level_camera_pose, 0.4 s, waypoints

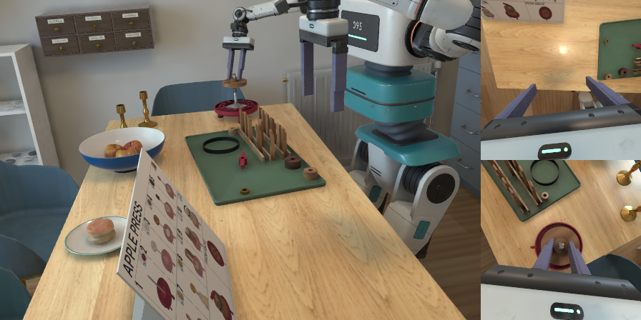R -54 458 1953, -18 92 -34, -89 -1 46, 36. L 158 284 971, 0 100 0, -30 0 95, 128. Base. Camera 640, -3 40 92, 100 6 0
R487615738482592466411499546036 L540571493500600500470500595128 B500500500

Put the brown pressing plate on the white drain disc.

R487634738482592466411500546026
